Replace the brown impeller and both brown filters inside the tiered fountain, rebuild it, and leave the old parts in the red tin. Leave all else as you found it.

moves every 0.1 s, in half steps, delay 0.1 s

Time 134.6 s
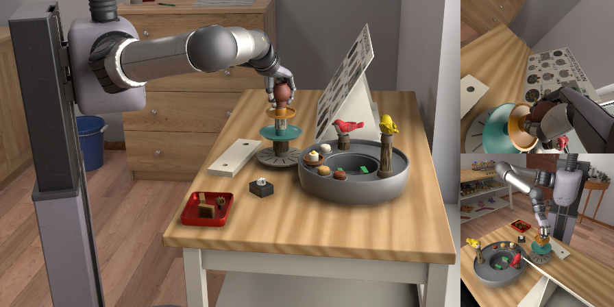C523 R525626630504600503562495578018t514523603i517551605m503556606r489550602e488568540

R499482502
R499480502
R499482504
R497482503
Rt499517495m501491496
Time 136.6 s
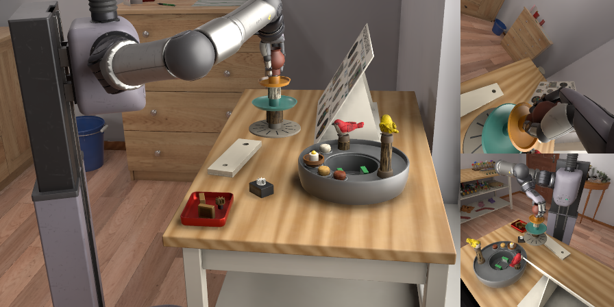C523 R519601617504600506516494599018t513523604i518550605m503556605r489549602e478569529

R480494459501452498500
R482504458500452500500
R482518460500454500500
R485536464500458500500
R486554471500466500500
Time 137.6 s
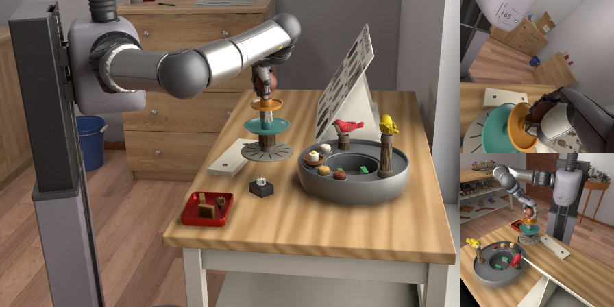C523 R514611603500600508464493593018t513522604i518550605m503556605r489549602e475576525

hold
hold
hold
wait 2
R496496494
R493496484
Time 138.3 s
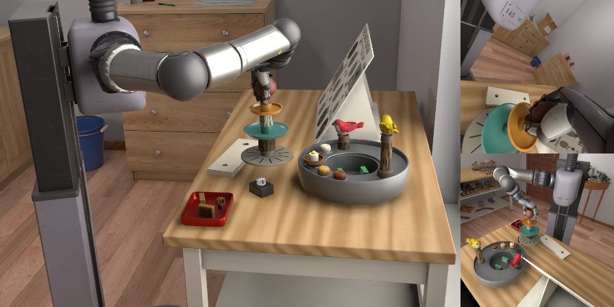C523 R514614603501600508462493592018t513522604i518550605m504556605r489549602e475576525

R491494468
R487494456
R485492446
R483492441
R485492442
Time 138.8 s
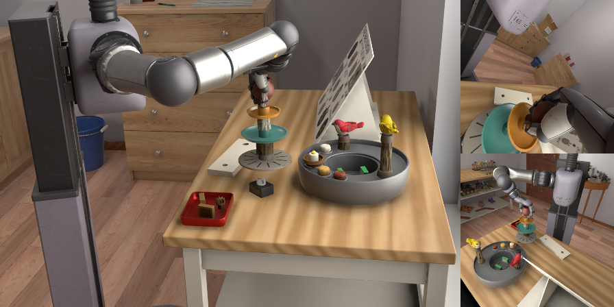C523 R512614595501600508463493592018t513522604i518550605m504555605r489549602e470578521

R484494448
R488500461
R492506473
R495510485
R496512494
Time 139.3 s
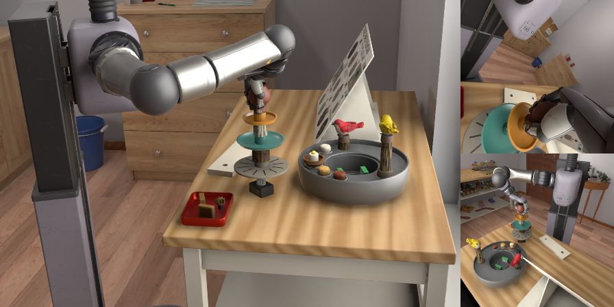C523 R509614585501600508463493592018t513522604i518550605m504555605r489549602e463580517

R498508499
hold
hold
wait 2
R499500504
R499504504
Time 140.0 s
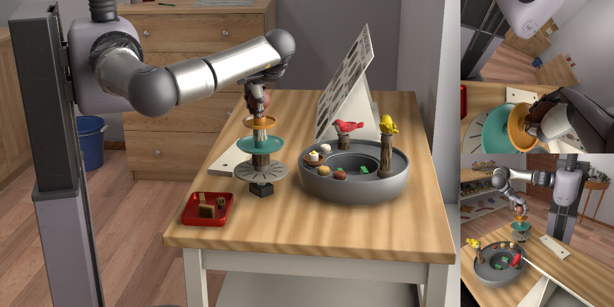C523 R509616585501600508462493592018t513522604i518550605m504555605r489549602e462581517

R499508504
R497510501
R497510501
R497510501
R499508502
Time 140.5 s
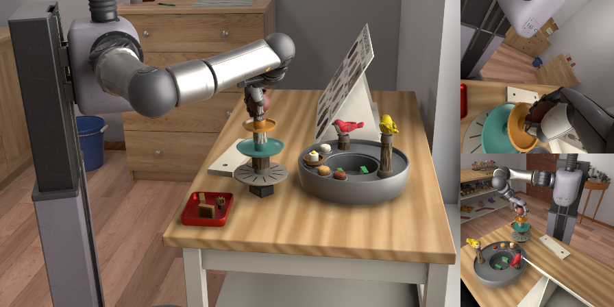C523 R509618585501600508462493592018t513522604i518550605m504555605r489549602e462581517

R499508502
R499508502
R499508502i499493497m500490495r501494498
R499496502
hold
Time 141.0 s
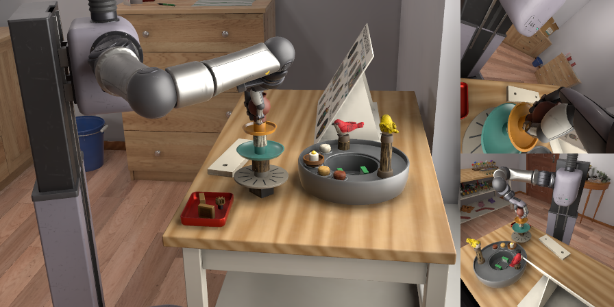C523 R509620585501600508462493592018t513522604i518550605m504555605r489549602e462581517

hold
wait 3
R497498501t499514497i500495499m500492497r501495498
Rt500505499i500498500m500497499r500498499
Rt500499500i500501500m500501500r500501500
Rt500498500i500502500m500502500r500502500
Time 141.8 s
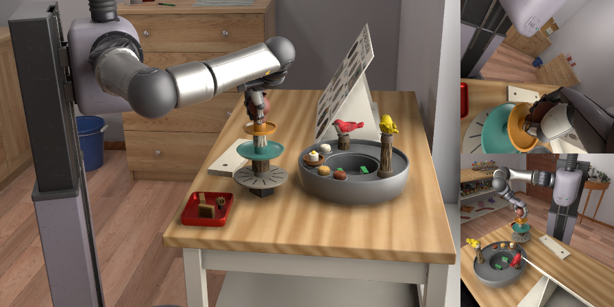C523 R509620585501600508462493592018t513522604i518550605m504556605r489549602e462581517

Rt500497500i500503500m500503500r500503500
Rt500496500i500504500m500504500r500504500
Rt500489500i500516500m500511500r500517500
Rt499491500r501515500
Rr501513500
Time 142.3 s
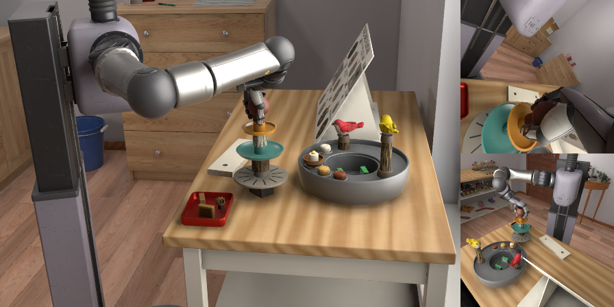C523 R509619585501600508462493592036t513514604i518561605m504564605r489560603e462581517

Ri500504500
Rm499501500r500503500
hold
hold
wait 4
R499498504504500489500
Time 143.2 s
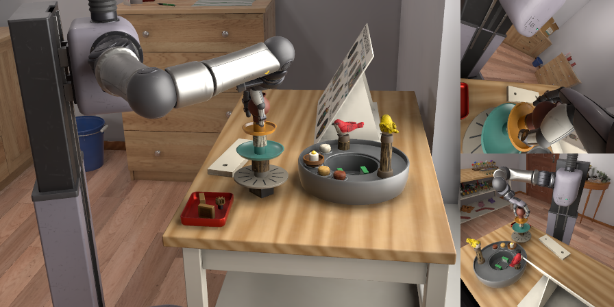C523 R509619585501600508462493592046t512509604i518568605m503569605r490569602e462581517

R499498504509500478500
R499496502513502467500
R499494502516502459500
R499494502517502457500
R497496501518502455500
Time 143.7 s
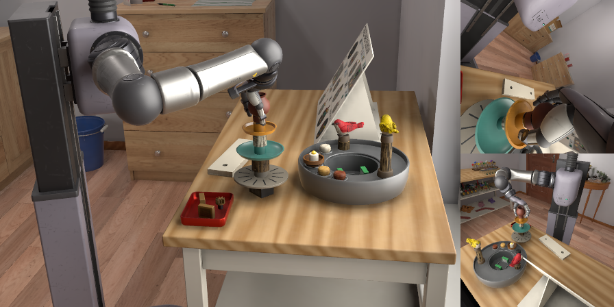C523 R510619585520597516462493592046t512509604i518568605m503569605r490569602e456584514

R499498502518502455500
R499498502518500455500
R497504501518500455500
R498512499520500456500
R496520499519502458500
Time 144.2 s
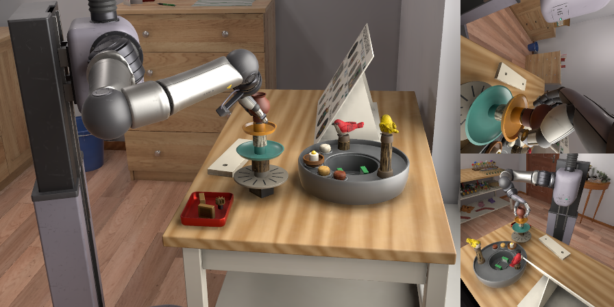C523 R510619585550582528460493591046t512509604i518568605m503569605r490569602e442589511

R497524497518502462500
R497518497513500473500
R498510499
hold
hold
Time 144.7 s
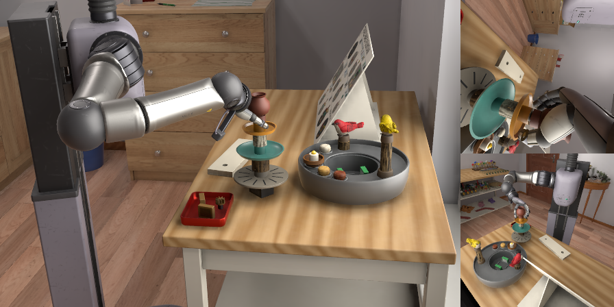C523 R510622585565567535459493591046t512509604i518568605m503569605r490569602e430594511

hold
hold
hold
R501500503
R501502503
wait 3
R502500501t500505500i500496500m500497500r500497500
R502502501t500506500i500495500m500495500r500495500
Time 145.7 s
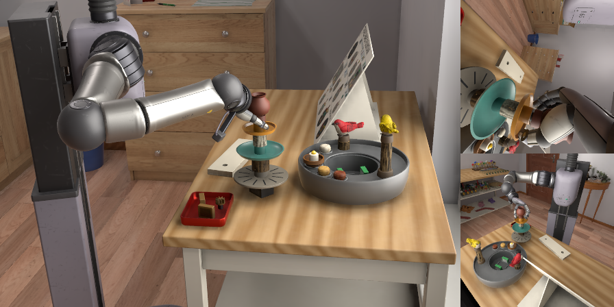C523 R511622585565567535459493591046t512509604i518568605m503569605r490569602e430594511

R502506501i500495500
R502510501t500501500i500499500m501500500r500496500
R502514501t500502500i500499500m501500500
R502516501t500500501
R501516503t500502500i500499500m500498500
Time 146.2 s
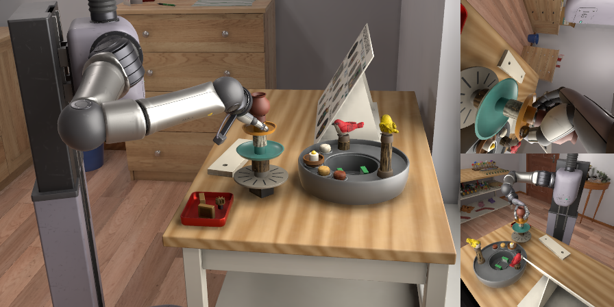C523 R511624585565567535459493591037t512514604i518563605m504565605r490564603e431594511

R499516502i500499500
R500518500t502501500i500499500
R502520501m500499500r500494500
hold
R504516500t503499500m500498500r500501500
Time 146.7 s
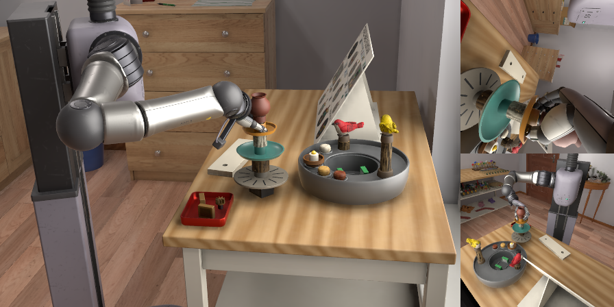C523 R510626585566566536459492591031t510519604i515562605m504563605r490560603e430594511

hold
Rt503498501
hold
hold
R504502501t503496501i501499501m500501500
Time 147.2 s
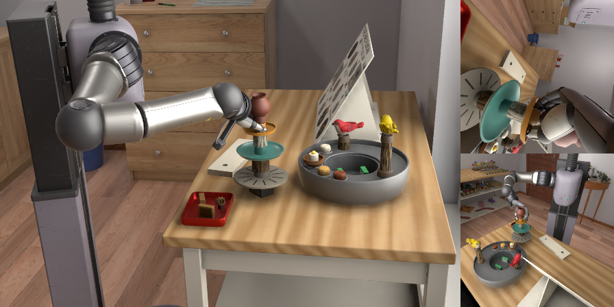C523 R510626585566566536459492591029t509520604i515563605m504562605r490563603e430594512

R505488504497500503500t503494501i501502501m500503500r500503500
R504474506495500507500t503491501i501505500m500506500r500505500
R503462508493500512500t502490501i501507500m500506500r500506500
R501458507487500521500t501492500i502505500
R503462508484500530500t500496500
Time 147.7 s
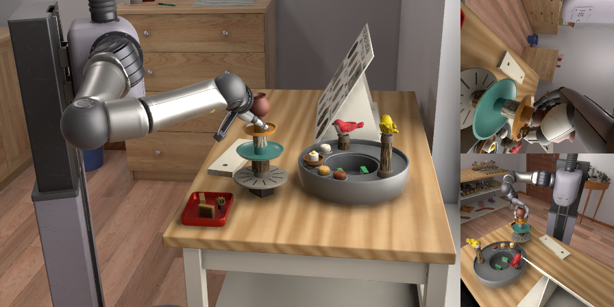C523 R511622585563570534459492591043t512512605i516568605m504568605r490568603e432593511

R504474506481500537500t500499500
R504484506480500539500
R503492503482500540500
R503498503482500540500
R501500503481500542500
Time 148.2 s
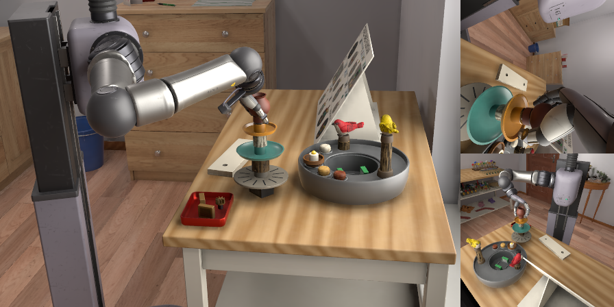C523 R511618585541588524461494592046t512510605i518569605m504569605r490569603e444588512

R501502503481500542500
R501502503480500539500
R503502503482500540500
R503504503482500538500
R501504503484500534500
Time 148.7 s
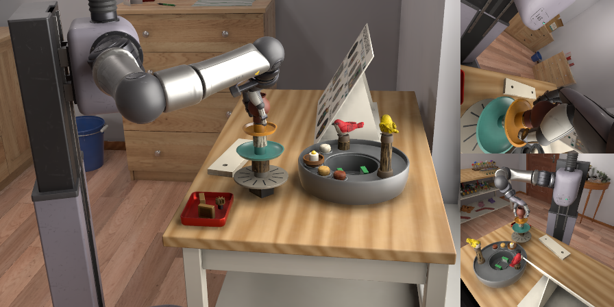C523 R510619585516598512462495592046t512510605i518569605m504569605r490569603e457583515

R501502503488500523500
R499500502493500512500
hold
hold
hold
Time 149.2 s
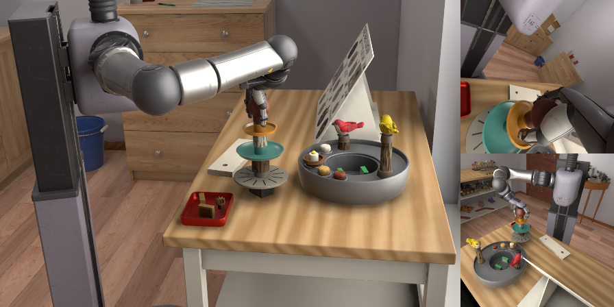C523 R510620585500600505463496593046t512510605i518569605m504569605r490569603e464580517

Rt500504500i500496500m500496500r500496500
Rt500505500i500495500m500495500r500495500
Rt500505500i500495500
Rt500505500i500495500m500495500r500495500
Rt500505500i500495500m500495500r500494500
Ri500495500m500495500r500494500
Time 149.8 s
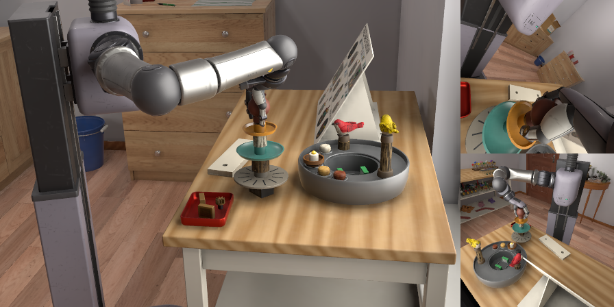C523 R510620585500600505463496593034t513516605i518563605m504562605r490563603e464580517

Rt500505500i500495500m500495500r500494500
Rt500505500i500495500m500495500r500494500
Rt500500499i500497500m499500500r500494500
Rt500508498i500496499m500498499r500497499
Rt501516496i500493498m500496498
